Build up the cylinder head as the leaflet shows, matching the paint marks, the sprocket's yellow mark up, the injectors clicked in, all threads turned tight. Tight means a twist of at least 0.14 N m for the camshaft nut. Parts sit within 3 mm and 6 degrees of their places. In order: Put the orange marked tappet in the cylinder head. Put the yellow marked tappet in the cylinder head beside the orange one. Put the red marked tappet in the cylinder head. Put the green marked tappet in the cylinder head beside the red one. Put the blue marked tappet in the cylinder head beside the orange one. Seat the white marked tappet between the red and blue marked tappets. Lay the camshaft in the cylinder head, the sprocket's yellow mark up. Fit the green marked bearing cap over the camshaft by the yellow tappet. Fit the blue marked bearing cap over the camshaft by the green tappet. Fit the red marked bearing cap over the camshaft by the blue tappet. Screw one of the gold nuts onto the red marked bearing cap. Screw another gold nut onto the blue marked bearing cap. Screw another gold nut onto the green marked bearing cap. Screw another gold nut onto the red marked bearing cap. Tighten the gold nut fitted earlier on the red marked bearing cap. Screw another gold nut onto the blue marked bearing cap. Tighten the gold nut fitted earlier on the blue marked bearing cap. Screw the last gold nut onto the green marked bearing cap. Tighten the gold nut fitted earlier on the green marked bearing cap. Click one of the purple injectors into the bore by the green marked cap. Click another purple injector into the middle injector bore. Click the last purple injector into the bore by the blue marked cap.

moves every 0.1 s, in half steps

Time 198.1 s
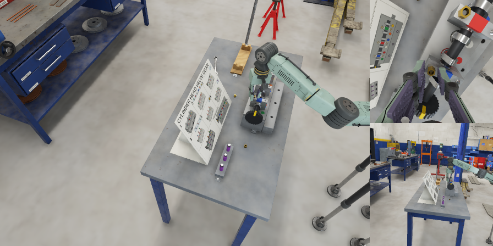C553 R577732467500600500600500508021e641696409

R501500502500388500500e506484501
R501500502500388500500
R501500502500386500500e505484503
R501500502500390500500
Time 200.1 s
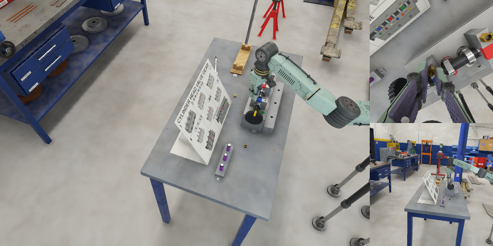C553 R577733468500600500589500546012e641695409

R498500500500608500500e496512501
R498500500500610500500
R498500500500606500500e496510501
R498500500500606500500
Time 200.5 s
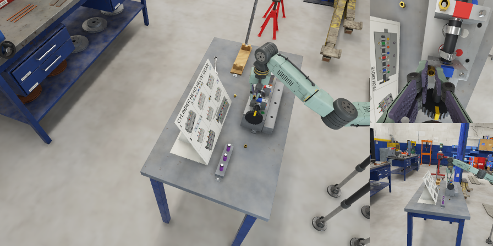C553 R577733468500600500595500468012e640698409

R498500500500608500500e496508501
R498500500500610500500
R498500501500608500500e497508503
R498500501500610500500
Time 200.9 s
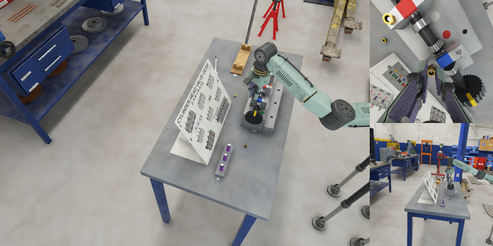C553 R576733468500600500553500415012e639700409

R498500501500610500500e497508503
R498500501500608500500
R498500501500602500500e500504502
R500500500500566500500
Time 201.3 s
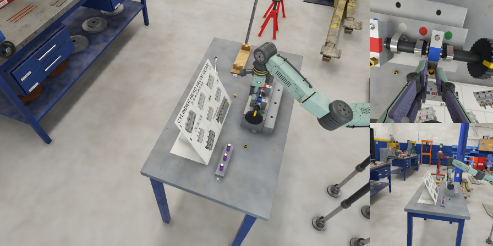C553 R576733468500600500469501405013e639702410

hold
R500500498500506500500
hold
hold
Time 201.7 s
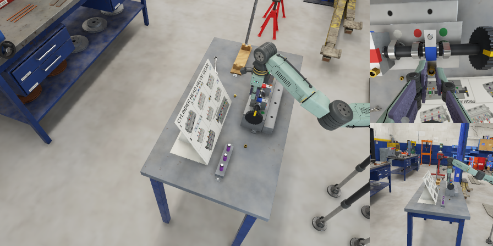C553 R576733468500600501458501409013e639702410

R500500498500500500510
R500500498500500500508
hold
hold
